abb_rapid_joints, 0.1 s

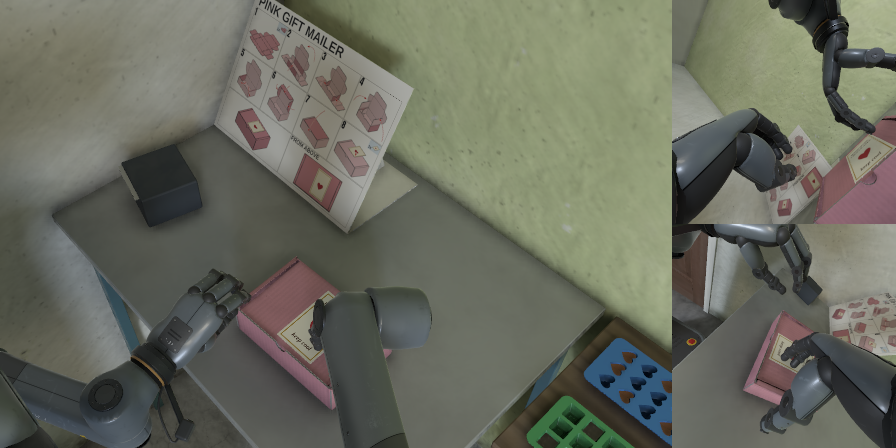R joints 47 65 -54 116 89 -60 -30, 503 -121 109, 0 -10 -99, 11 99 -10, 84, tips 17 -3 124, 28 97 125, 6 97 125, -17 96 121. L joints -4 21 -62 114 -88 -75 76, 429 35 159, 80 29 -52, -56 6 -83, 16, tips 17 -30 123, 25 -63 124, 6 -63 124, -14 -63 120. Torso joints 667. Base. Camera 137 -507 1024, 44 49 -75, 74 -68 0
T_ROB_R: MoveAbsJ [46.5,64.6,-54.0,116.3,88.9,-60.1,-30.3], vmax, fine, tool0;
T_ROB_R: g_MoveTo 83.7;
T_ROB_R: Set_thumb [16.7,-3.3,123.7];
T_ROB_R: Set_index [28.1,96.7,124.9];
T_ROB_R: Set_middle [5.6,97.2,124.7];
T_ROB_R: Set_ring [-17.0,96.3,121.3];
T_ROB_L: MoveAbsJ [-4.0,21.4,-62.5,113.6,-87.7,-74.6,76.4], vmax, fine, tool0;
T_ROB_L: g_MoveTo 15.8;
T_ROB_L: Set_thumb [17.0,-30.5,123.2];
T_ROB_L: Set_index [24.9,-62.5,124.3];
T_ROB_L: Set_middle [5.6,-63.1,124.1];
T_ROB_L: Set_ring [-14.1,-63.4,120.5];
Set_torso [667.1];
Set_base [0.0,0.0,0.0];

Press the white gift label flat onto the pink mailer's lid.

T_ROB_R: MoveAbsJ [44.7,66.0,-53.6,115.1,90.2,-59.5,-33.8], vmax, fine, tool0;
T_ROB_R: g_MoveTo 83.4;
T_ROB_R: Set_thumb [16.9,-2.7,123.6];
T_ROB_R: Set_index [28.2,96.1,124.6];
T_ROB_R: Set_middle [5.6,97.1,124.8];
T_ROB_R: Set_ring [-16.7,96.2,121.2];
T_ROB_L: MoveAbsJ [-4.1,21.5,-62.4,113.6,-87.6,-74.6,76.5], vmax, fine, tool0;
T_ROB_L: g_MoveTo 15.5;
T_ROB_L: Set_thumb [17.1,-30.4,123.2];
T_ROB_L: Set_index [25.3,-62.5,124.3];
T_ROB_L: Set_middle [5.6,-63.2,124.1];
T_ROB_L: Set_ring [-14.3,-63.4,120.4];
